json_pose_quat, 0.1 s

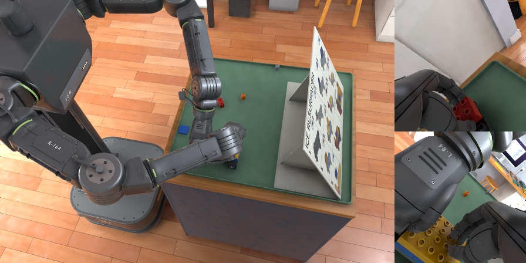R 588 -39 91, 0 1 -100, 2 100 1, 8, tips 12 29 104, 20 50 106, 6 50 105, -8 33 55, -18 33 50. L 491 -54 63, 0 0 -100, 3 100 0, 26, tips 13 -20 104, 20 -58 106, 5 -59 105, -9 -36 47, -18 -35 43. Base. Camera 691 -512 958, -21 48 -85, 97 24 -10
{"right": {"position": [0.588, -0.039, 0.091], "rotation": [0.002, 0.012, 1.000, 0.004], "gripper": 0.008, "thumb": [0.012, 0.029, 0.104], "index": [0.020, 0.050, 0.106], "middle": [0.006, 0.050, 0.105], "ring": [-0.008, 0.033, 0.055], "little": [-0.018, 0.033, 0.050]}, "left": {"position": [0.491, -0.054, 0.063], "rotation": [0.002, -0.014, -1.000, -0.001], "gripper": 0.026, "thumb": [0.013, -0.020, 0.104], "index": [0.020, -0.058, 0.106], "middle": [0.005, -0.059, 0.105], "ring": [-0.009, -0.036, 0.047], "little": [-0.018, -0.035, 0.043]}, "base": [0.000, 0.000, 0.000]}

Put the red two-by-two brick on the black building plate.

{"right": {"position": [0.588, -0.040, 0.086], "rotation": [0.001, 0.012, 1.000, 0.000], "gripper": 0.011, "index": [0.020, 0.054, 0.106], "middle": [0.006, 0.052, 0.106], "ring": [-0.008, 0.033, 0.056], "little": [-0.017, 0.033, 0.050]}, "left": {"position": [0.492, -0.054, 0.056], "gripper": 0.011, "thumb": [0.015, -0.047, 0.095], "index": [0.018, -0.043, 0.101], "middle": [0.004, -0.045, 0.100], "ring": [-0.009, -0.036, 0.046]}}
